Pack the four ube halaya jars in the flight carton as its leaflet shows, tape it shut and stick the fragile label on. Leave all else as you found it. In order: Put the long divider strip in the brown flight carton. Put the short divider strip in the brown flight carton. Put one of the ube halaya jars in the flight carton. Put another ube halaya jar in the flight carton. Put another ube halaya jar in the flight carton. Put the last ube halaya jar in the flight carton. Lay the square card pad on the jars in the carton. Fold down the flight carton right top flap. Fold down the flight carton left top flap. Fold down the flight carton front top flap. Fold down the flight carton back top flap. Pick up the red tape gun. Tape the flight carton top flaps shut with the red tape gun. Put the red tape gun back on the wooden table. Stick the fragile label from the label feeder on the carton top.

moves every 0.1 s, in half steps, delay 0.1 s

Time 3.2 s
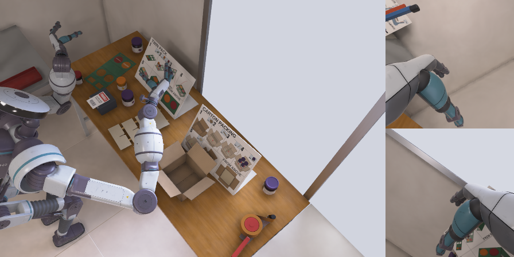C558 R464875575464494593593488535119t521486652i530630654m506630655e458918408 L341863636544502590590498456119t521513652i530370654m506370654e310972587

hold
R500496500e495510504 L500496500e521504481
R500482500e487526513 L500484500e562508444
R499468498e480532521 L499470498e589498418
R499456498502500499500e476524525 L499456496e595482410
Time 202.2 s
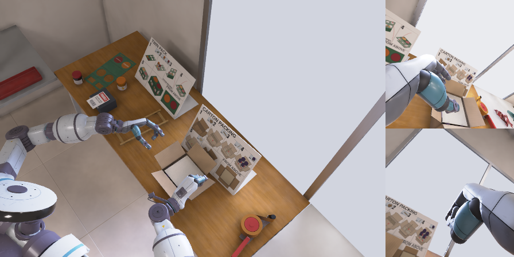C558 R525873417563558552544418537000t530555600i526559653m509555593e513853268 L468892479572537441437500423066t521499655i525382656m507442618e301906482

Lt500510498i498496499m501501485
Li499498500m501501492
Li499498500
Li499498499
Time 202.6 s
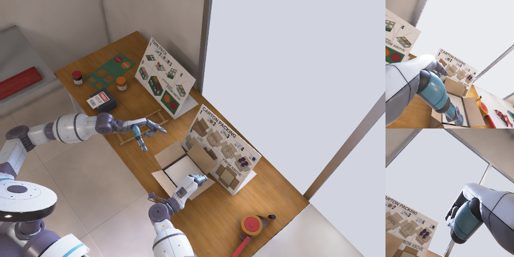C558 R525873417563558552544418537000t530555600i526559653m509555593e513853268 L468892479572537441437500423084t521513652i522372654m508445594e301906482

Lt500501500
hold
Li500499500
hold
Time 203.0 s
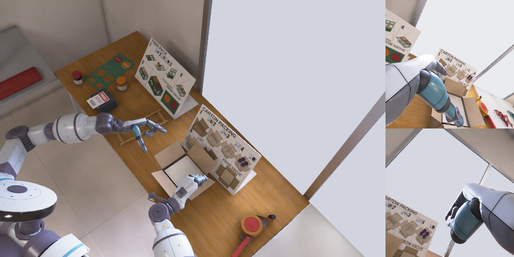C558 R525873417563558552544418537000t530555600i526559653m509555593e513853268 L468892479572537441437500423086t521514652i521371653m509445593e301906482

hold
hold
R501516491495486504500 L475524519t500495501i500503501
R503534484488472508500 L447548538t500491502i500506502
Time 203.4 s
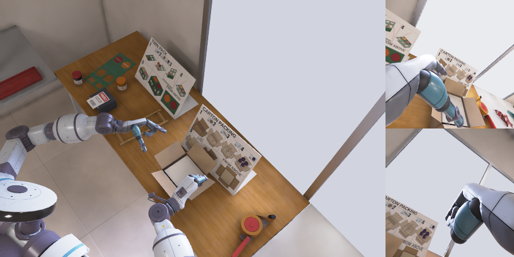C558 R525874417562558552544418537000t530555600i526559653m509555593e512853266 L467892479572537441437500423086t522514652i521371653m509445593e299906482

R503542476486466509500 L433560547t500488502i500509502
R501540477487466511500 L438558541t500488501i500511501
R503542478487466511500 L454562534i500511500
R504544480487464511500 L473562521i500510500e471504488
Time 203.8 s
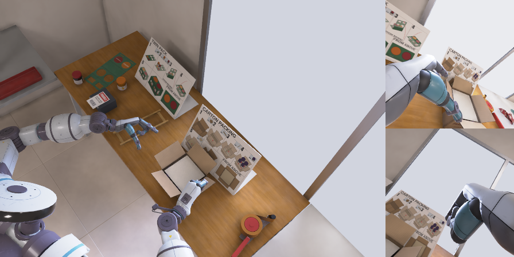C558 R524882413546567559539426554000t530555600i526559653m509555593e505851251 L455904488572537442437500422067t521502654i522383655m509445593e286906479

R507546483487464511500 L496562506i500510500e492512490
R508544485485464513500 L516560491t500500498i500510500e511524490
R510544491485464513500 L536564474t500496499i500510500
R513540494487466511500 L550560465t500492500i500510500
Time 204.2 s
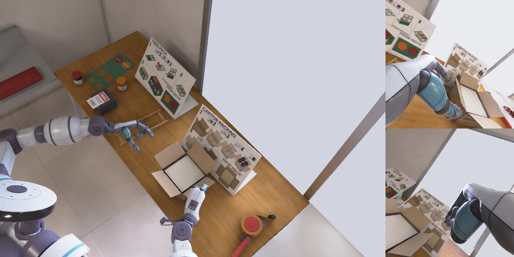C558 R525892410526576560529434570000t530555600i526559653m509555593e500850245 L455917489572537441437500423057t522498654i522395655m509445593e288910476

R512530498494474506500 L543542471t500490500i500511500
R509518501499484504500 L529528480t500489500i501511500
R505514503501490504500 L518520486t500490500i500505500
R503514501501490502500 L518518486t499490500i500505500
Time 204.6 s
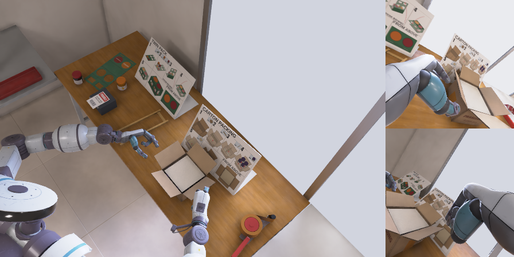C558 R526898410513579560519438576000t530555600i526559653m509555593e501850246 L463926483572537441437500423039t522486654i522408655m509445593e294916474

R503518501501490502500 L520518485t500490500
R505516503501490502500 L520520485t500495500i500502500
R513520506507486502500 L515516489i501505499m500500499
R518532509516478503500 Li500501500m499500500
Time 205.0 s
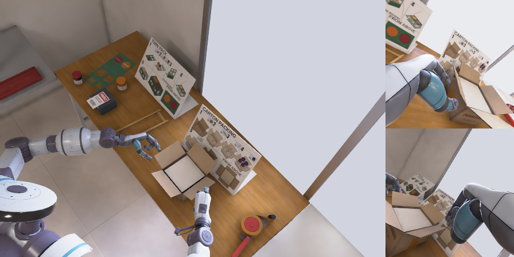C558 R527901410507578562515437577000t530555600i526559653m509555593e502851248 L467929480572537441437500423028t521476654i522411655m509445593e298920473

R521546514520472504500 Lt500496500
R525550519522470503500e525540544 Lt500497499i500501500e500500500
R527552525524470503500 Lt500493499i500506499m501500497
R530558528527468504500 L500500500t500498500i500499500m501500500
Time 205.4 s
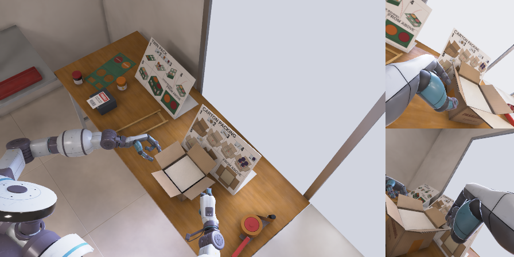C558 R530908414495569572503428570000t530555600i526559653m509555593e507856255 L467930480572537441437500423024t522474653i522413655m508445593e298920472

R536566532529466505500 Li500498500
R536560534527468504500 Lm500500502
R533552536524470503500
R530550534522470503500
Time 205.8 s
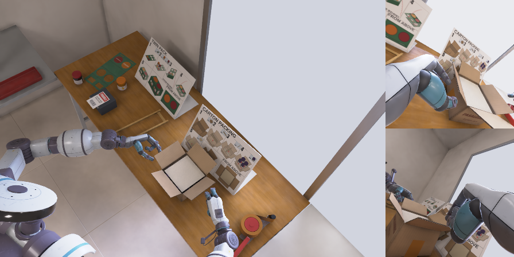C558 R537919420475554581490416553000t530555600i526559653m509555593e513873273 L468930480572537441437500422023t521472653i523412655m509445593e298920472

R531550536522472503500
R533550538522472503500
R525542532518478503500
R510520518509488501500
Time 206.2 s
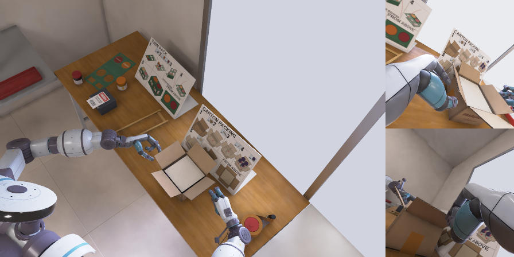C558 R542929427458539582483408535000t530555600i526559653m509555593e515888296 L467930480572537441437500422023t521472653i523412655m509445593e298920472

R502502506
hold
hold
hold
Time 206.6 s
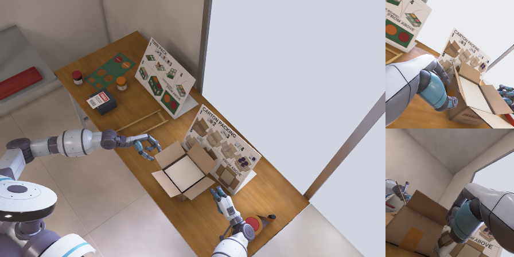C558 R543930428455537581482407533000t530555600i526559653m509555593e515889299 L467930479572537441437500423023t521472653i523412655m509445593e298920472

hold
R501502502 L501502502
hold
R501500502
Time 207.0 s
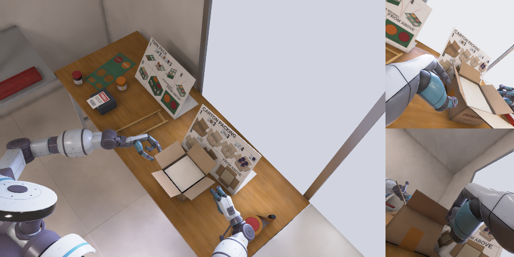C558 R543930428455537581482407533000t530555600i526559653m509555593e515889299 L467930480572537441437500423023t521472653i523412655m509445593e298920473

hold
hold
R490492514 L503500501
R480482528497502499500 L504500501
